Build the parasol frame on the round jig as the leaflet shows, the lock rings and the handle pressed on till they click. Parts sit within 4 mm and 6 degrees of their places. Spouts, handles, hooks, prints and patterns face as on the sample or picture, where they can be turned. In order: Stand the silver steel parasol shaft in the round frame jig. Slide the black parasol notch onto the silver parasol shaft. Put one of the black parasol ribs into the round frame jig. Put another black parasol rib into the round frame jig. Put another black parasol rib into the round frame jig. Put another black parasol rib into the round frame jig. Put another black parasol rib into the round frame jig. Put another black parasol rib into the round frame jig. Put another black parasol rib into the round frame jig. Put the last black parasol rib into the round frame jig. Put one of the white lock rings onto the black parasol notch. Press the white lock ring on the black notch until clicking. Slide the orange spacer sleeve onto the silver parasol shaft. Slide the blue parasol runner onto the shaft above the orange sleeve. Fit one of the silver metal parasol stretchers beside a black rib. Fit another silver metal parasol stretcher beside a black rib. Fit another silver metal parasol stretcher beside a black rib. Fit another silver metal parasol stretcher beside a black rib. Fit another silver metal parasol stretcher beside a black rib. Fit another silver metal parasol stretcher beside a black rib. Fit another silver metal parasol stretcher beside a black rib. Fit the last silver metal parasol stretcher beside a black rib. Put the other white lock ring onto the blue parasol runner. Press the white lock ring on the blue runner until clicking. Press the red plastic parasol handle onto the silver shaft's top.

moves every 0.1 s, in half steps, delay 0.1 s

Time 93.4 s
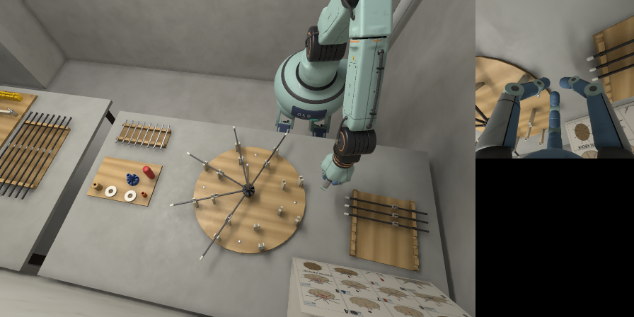C562 R568706336499600498532499405019t500483647i516509646m485509647e565581399

R603510430500542497500
R604512428500542497500
R605512431500542497500
R601514433500540497500
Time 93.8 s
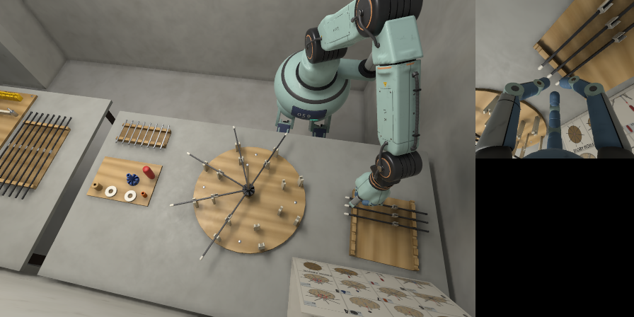C562 R588708322499600499505499400019t500483647i516509646m485509647e574590387

R586526442497534498500
R568536453497528498500
R539542472500516497500
R513542490500506497500
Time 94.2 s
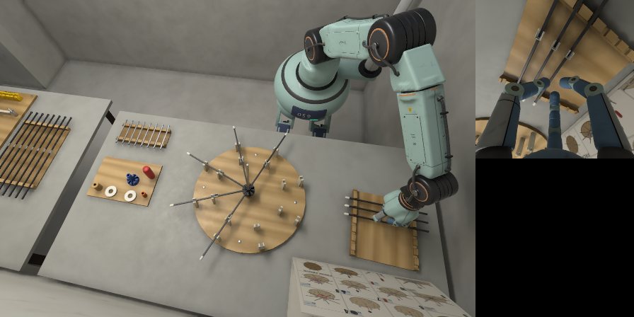C562 R607713310500600499479499402019t500483647i516509646m485509647e583601378

R501526498498502499500
hold
hold
hold
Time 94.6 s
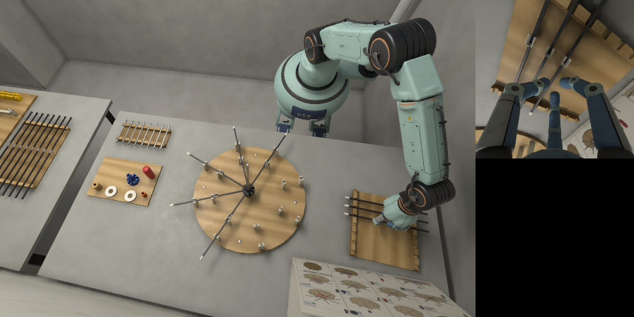C562 R609719308501600499476499403019t500483647i516509646m485509647e584605375

hold
R500506500
R500514500
R500520500
R500524500
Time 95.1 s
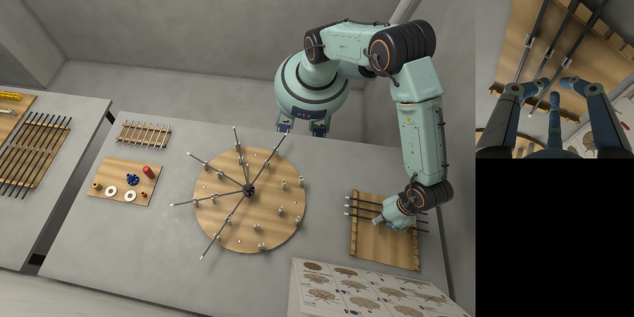C562 R609721308501600499476499403019t500483647i516509646m485509647e585606374

R500522500
R500514500
R500506500
hold
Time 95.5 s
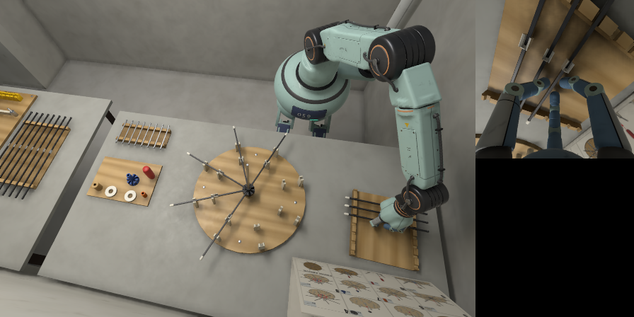C562 R609725308501600499476499403019t500483647i516509646m485509647e585608373

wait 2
Rt500505500i496498500m504497500
hold
Rt500505500i496498500m505497500
Rt500505500i496498500m505498500
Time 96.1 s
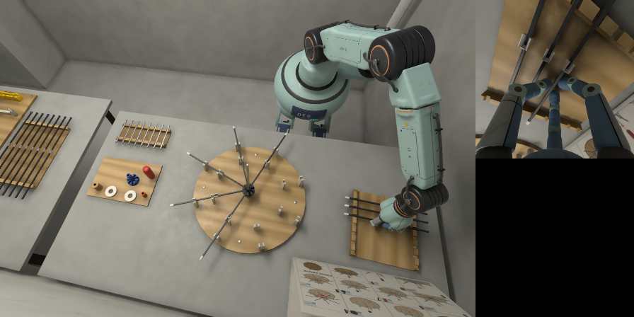C562 R609725308501600499476499403012t500487647i513507646m488507647e585608373

Rt500500499i496498500m505497500
Rt500500499i496498500m500500499
Ri495497500
Ri495497500
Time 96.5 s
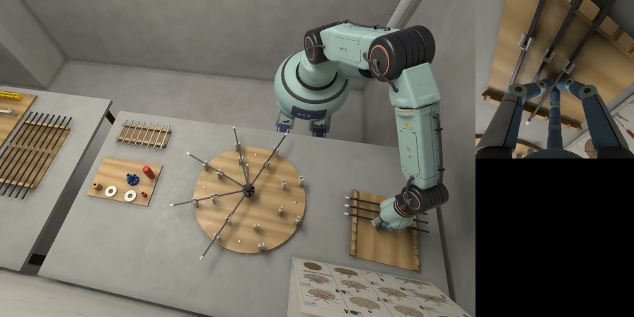C562 R609725308501600499476499403008t500486647i509506647m491506647e585608373

Ri499499499m500499500
Rt500507497i493495495m508495496
Rt500513494i486491490m516491491
Rt500517491i482488486m519489487
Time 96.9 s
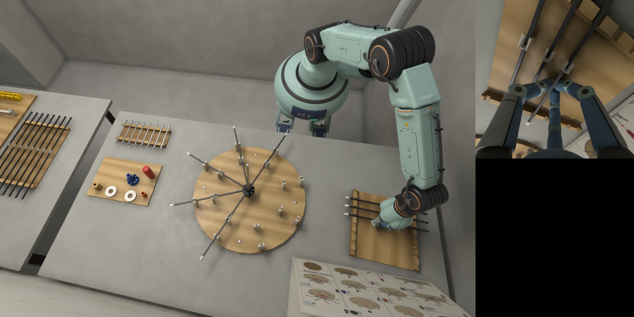C562 R609725308501600499476499403004t500487646i506505646m492505645e585608373

R500488500m516490489
R500468500m517489488
R496452499500498500500
R490440497500494500500
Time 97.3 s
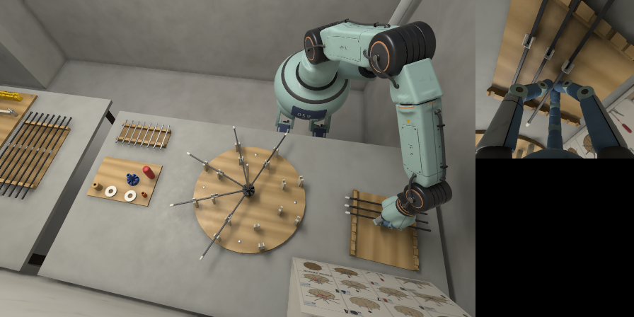C562 R609722308501600499476499403001t500488646i505504645m494504645e585607374

R466452492502484501500i482489487
R434474485502466501500
R409496481500454500500
R396502484500446500500
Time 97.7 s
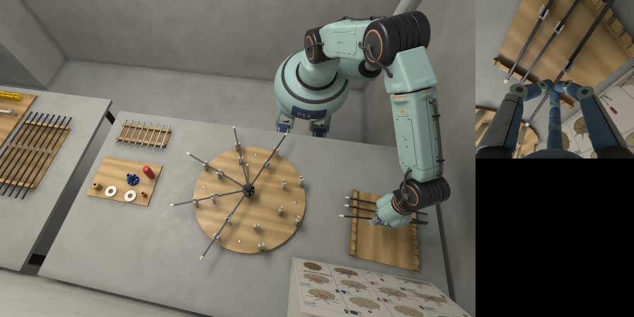C562 R601712307500600499490499400001t500488646i505504645m494504645e580602377

R393498492500440500500
R391490498499438502500
R394482500499436502500
R398476503500436503500
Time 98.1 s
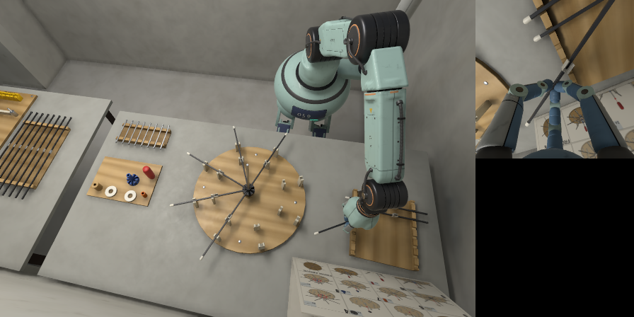C562 R578711305501600499533498406001t500488646i505504645m494504645e570600377

R396474502500436503500
R396474499502436501500
R398474496502436501500
R397476490499436502500
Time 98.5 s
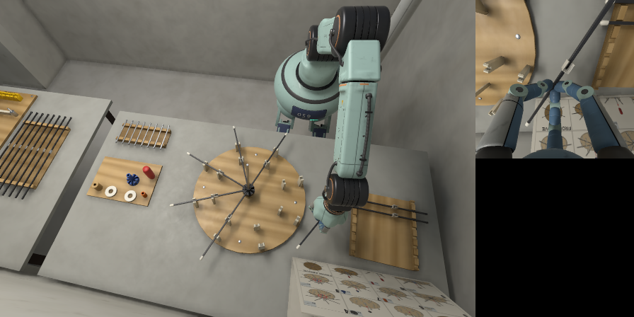C562 R552705305501600499577499436001t500488646i505504645m494504645e560598379

R396480484499438502500
R394484478502436501500
R395490470502438501500
R395494466499440502500
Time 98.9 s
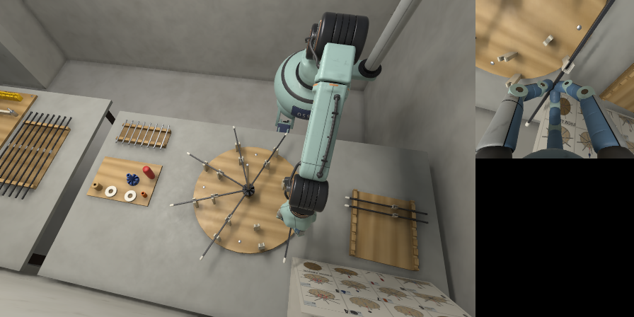C562 R530701301501600499598499478001t500488646i505504645m494504645e551601378

R403504469499446502500
R418518476499454502500
R444530485499466502500
R471536495
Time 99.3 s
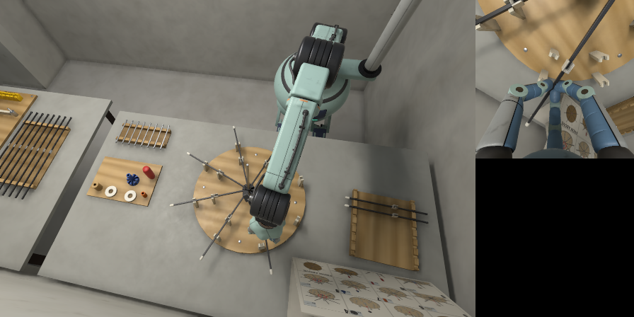C562 R510703295501600499599500516001t500488646i505504645m494504645e541612373

R492530501499496502500
R500516503
hold
hold
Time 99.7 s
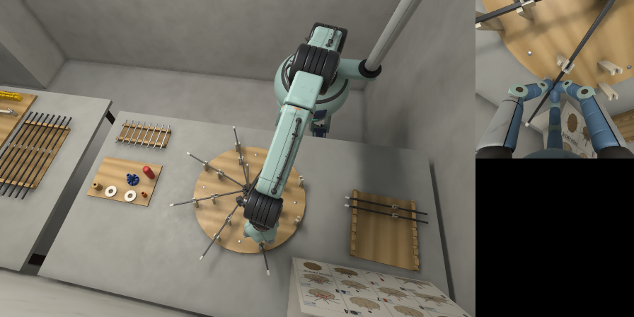C562 R508708295500600499598500520001t500488646i505504645m494504645e538616372

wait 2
R500502500
R500506503503500500500
R499512504
R499514504504500501500
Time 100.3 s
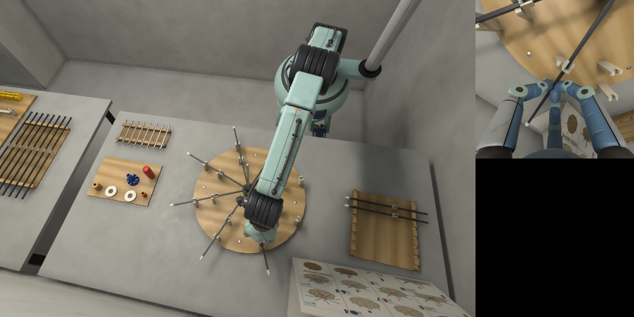C562 R508709296500600500598500520001t500488646i505504645m494504645e538616372

R499516504
R500518503
R500518500
R500516500
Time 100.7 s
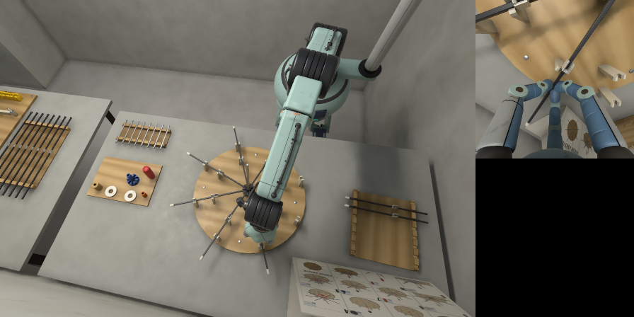C562 R508713296500600501598500520001t500488646i505504645m494504645e538618371

R500512500
R500508500
hold
hold
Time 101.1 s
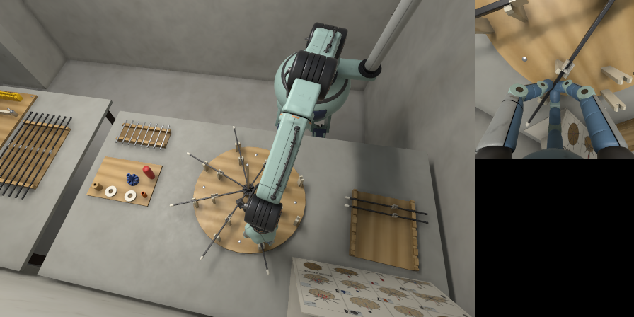C562 R508715296500600501598500520001t500488646i505504645m494504645e538619370

Rm516490488
Rt500510494i489492491m511493492
Rt500501498i500499497m500500498
Rt500495501i509504501m492504502
Rt500495501i509505502m491504502
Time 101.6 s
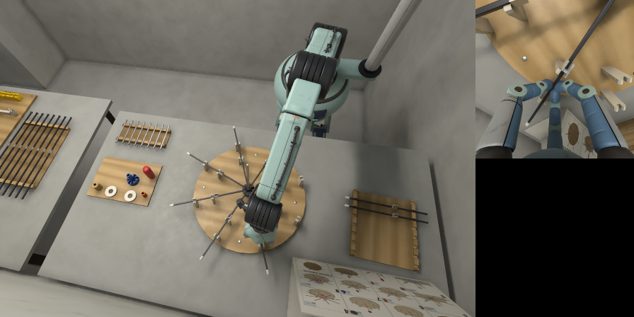C562 R508715296500600501598500520004t500487646i506505645m493505644e538619370

Rt500495501i510504502m492504502
Rt500498500i505502501m496502501
Ri502501500
R500498500
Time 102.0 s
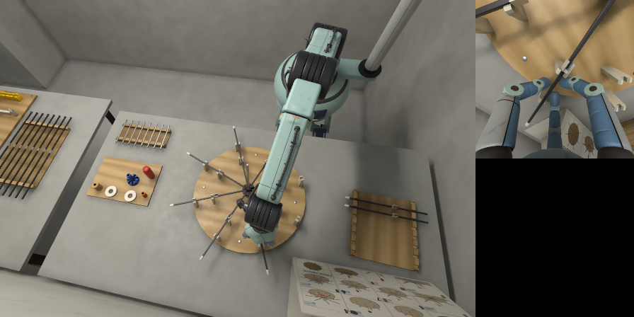C562 R508715296500600501598500520020t500482647i516509647m485509646e538619370

R500478500i499500500
R502456501
R512446504500496500500
R530450507500490500500
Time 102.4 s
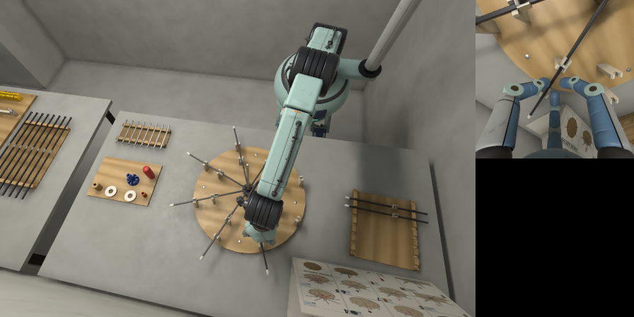C562 R508710296500600501598500520019t500482647i515509647m485509647e538617371

R564472518500480500500
R597492528501470498500
R616502532501464498500
R620508533498464499500
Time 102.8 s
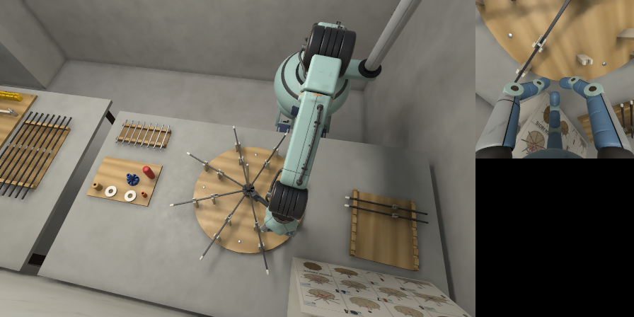C562 R524704301500600501593500537019t500482647i515509647m485509647e545607375

R622510535498462499500
R622508535501462498500
R622508535501462498500
R625508534500462497500
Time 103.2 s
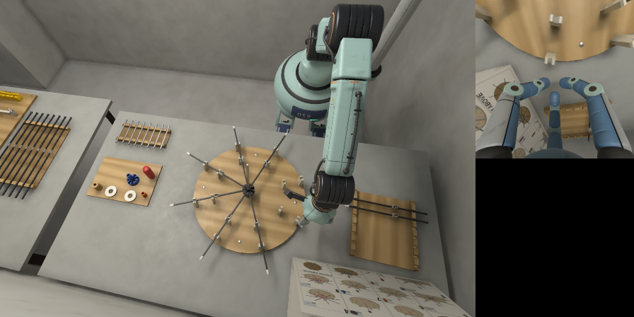C562 R548705307500600500581500559019t500482647i515509647m485509647e557597380

R623508533500462497500
R622510535501462498500
R622510535501462498500
R623510533500464497500
